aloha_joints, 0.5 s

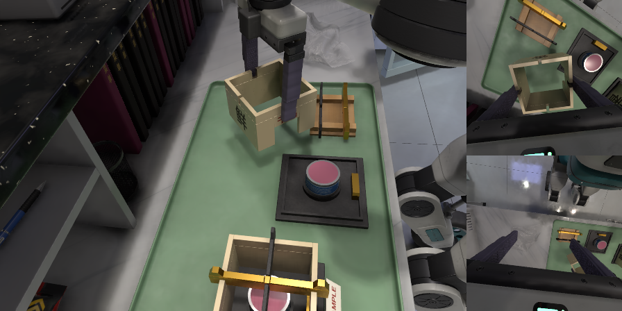R joints 147 47 -109 115 -46 98 -116, 318 -194 327, 0 0 -100, 0 100 0, 128. L joints 104 15 -103 80 102 -84 101, 513 52 129, 5 3 -100, -61 79 0, 120. Torso joints 281. Base. Camera 430 560 529, 21 -65 -73, -97 -20 -11
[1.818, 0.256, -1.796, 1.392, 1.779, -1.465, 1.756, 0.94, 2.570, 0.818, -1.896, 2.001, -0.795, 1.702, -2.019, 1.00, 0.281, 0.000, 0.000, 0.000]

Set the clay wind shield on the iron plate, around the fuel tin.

[1.890, 0.413, -1.821, 1.626, 1.815, -1.476, 2.184, 0.86, 2.571, 0.819, -1.896, 2.004, -0.796, 1.701, -2.018, 1.00, 0.282, 0.000, 0.000, 0.000]
